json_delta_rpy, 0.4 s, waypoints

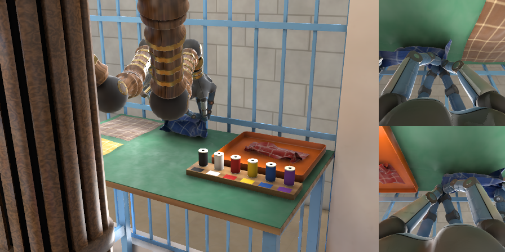R 758 58 95, 33 0 -95, 66 72 23, 0, tips 0 -8 183, 18 0 168, 3 4 181, -10 0 184. L 755 232 95, 33 0 -94, -68 70 -24, 0, tips 0 7 180, 19 4 171, 8 -12 180, -5 -5 181. Base. Camera -643 -750 618, 80 50 -33, 52 -85 -2

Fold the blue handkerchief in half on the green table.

{"right": {"position": {"x": -29.9, "y": -0.4, "z": -26.1}, "rotation": {"roll": 0.1, "pitch": 2.6, "yaw": 0.0}, "thumb": {"thumb_x": 0.0, "thumb_y": 35.6, "thumb_z": -21.7}, "index": {"index_x": -6.9, "index_y": 0.0, "index_z": -3.4}, "middle": {"middle_x": -2.5, "middle_y": -41.8, "middle_z": -30.9}, "ring": {"ring_x": 47.0, "ring_y": 0.4, "ring_z": -34.0}}, "left": {"position": {"x": -29.8, "y": -0.8, "z": -26.6}, "rotation": {"roll": 0.1, "pitch": 2.9, "yaw": 0.0}, "thumb": {"thumb_x": 0.0, "thumb_y": -28.5, "thumb_z": -20.0}, "index": {"index_x": -17.4, "index_y": -3.3, "index_z": -10.4}, "middle": {"middle_x": -7.9, "middle_y": 39.2, "middle_z": -30.2}, "ring": {"ring_x": 43.2, "ring_y": 4.6, "ring_z": -30.6}}}
